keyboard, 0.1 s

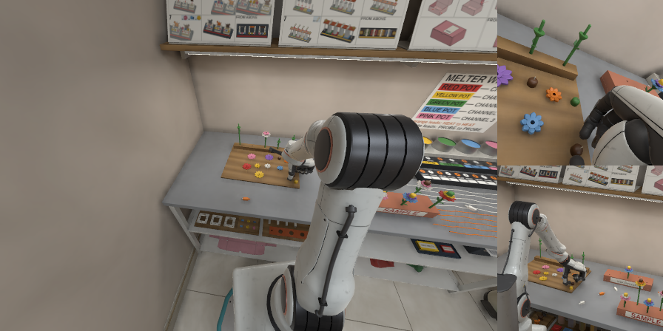R 249 674 600, 0 100 0, 65 0 76, 16, tips 24 40 154, 24 92 156, 9 61 105, -14 57 93, -31 55 84. Base. Camera 689, 0 71 71, 100 0 0

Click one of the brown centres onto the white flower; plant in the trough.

> x2 thumb 0 1 0 index 0 -4 1
